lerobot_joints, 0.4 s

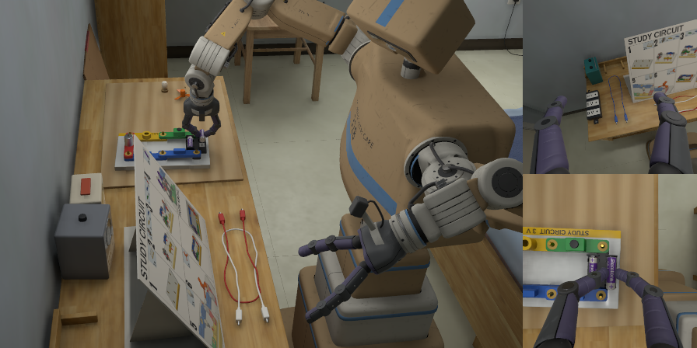R joints 118 21 -134 92 -74 15 -25, 429 -346 73, -2 -33 -94, -100 4 0, 6, tips 0 -9 146, 0 14 146. L joints 68 128 -28 144 -50 13 -146, 324 445 327, 81 -4 -58, -14 -98 -12, 126, tips 0 75 146, 0 -74 147. Torso joints 398. Base. Camera 532 1070 1016, -15 -78 -60, -99 15 5
{"right_j1.pos": 118.3, "right_j2.pos": 21.1, "right_j3.pos": -133.6, "right_j4.pos": 92.4, "right_j5.pos": -74.2, "right_j6.pos": 14.8, "right_j7.pos": -24.6, "right_grip.pos": 5, "right_thumb_x.pos": 0.0, "right_thumb_y.pos": -9.2, "right_thumb_z.pos": 145.6, "right_index_x.pos": 0.0, "right_index_y.pos": 13.6, "right_index_z.pos": 145.9, "left_j1.pos": 68.3, "left_j2.pos": 128.2, "left_j3.pos": -28.1, "left_j4.pos": 144.1, "left_j5.pos": -49.9, "left_j6.pos": 12.9, "left_j7.pos": -145.6, "left_grip.pos": 100, "left_thumb_x.pos": 0.0, "left_thumb_y.pos": 74.6, "left_thumb_z.pos": 146.0, "left_index_x.pos": 0.0, "left_index_y.pos": -74.1, "left_index_z.pos": 146.5, "t1.pos": 398.1, "forward.pos": 0.0, "left.pos": 0.0, "turn_left.pos": 0.0}

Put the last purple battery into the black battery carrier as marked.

{"right_j1.pos": 117.8, "right_j2.pos": 21.2, "right_j3.pos": -133.4, "right_j4.pos": 92.1, "right_j5.pos": -73.8, "right_j6.pos": 14.5, "right_j7.pos": -24.5, "right_grip.pos": 0, "right_thumb_x.pos": 0.0, "right_thumb_y.pos": 3.2, "right_thumb_z.pos": 139.3, "right_index_x.pos": 0.0, "right_index_y.pos": -5.4, "right_index_z.pos": 136.8, "left_j1.pos": 68.3, "left_j2.pos": 128.1, "left_j3.pos": -28.2, "left_j4.pos": 144.1, "left_j5.pos": -49.9, "left_j6.pos": 12.9, "left_j7.pos": -145.6, "left_grip.pos": 100, "left_thumb_x.pos": 0.0, "left_thumb_y.pos": 74.6, "left_thumb_z.pos": 146.0, "left_index_x.pos": 0.0, "left_index_y.pos": -74.1, "left_index_z.pos": 146.5, "t1.pos": 398.1, "forward.pos": 0.0, "left.pos": 0.2, "turn_left.pos": 0.0}
